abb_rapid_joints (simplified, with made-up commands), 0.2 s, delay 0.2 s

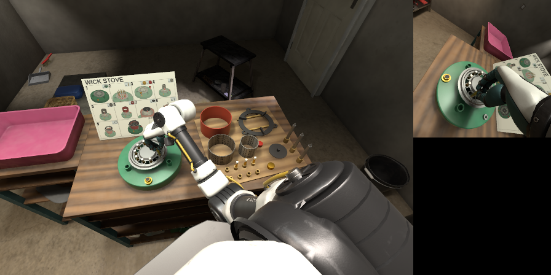R joints 18 4 100 31 -87 -38, 509 -167 166, 4 4 -100, 71 70 5, 0, tips 15 40 123, 24 56 126, 6 51 124, -10 43 56, -22 42 51. Torso joints 459. Base. Head -39 52. Camera 51 -50 775, 48 -39 -79, -62 -78 0
MoveAbsJ [18.1,3.8,99.6,30.6,-86.7,-38.0], v10, fine, tool0;
g_MoveTo 0.0;
Set_thumb [15.2,40.1,123.3];
Set_index [24.0,56.3,125.6];
Set_middle [6.3,51.0,124.2];
Set_ring [-10.4,42.9,56.0];
Set_little [-22.3,41.7,50.7];
Set_torso [459.4];
Set_base [0.0,0.0,0.0];
Set_head [-38.6,51.6];

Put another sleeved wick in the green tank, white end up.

MoveAbsJ [18.3,0.9,97.3,26.2,-84.0,-36.6], v100, fine, tool0;
Set_thumb [16.7,45.0,121.8];
Set_index [21.9,48.0,122.5];
Set_middle [6.4,52.3,124.9];
Set_ring [-10.5,43.5,56.0];
Set_little [-21.9,41.7,50.6];
Set_base [-0.1,-0.1,0.0];
Set_head [-38.5,51.6];
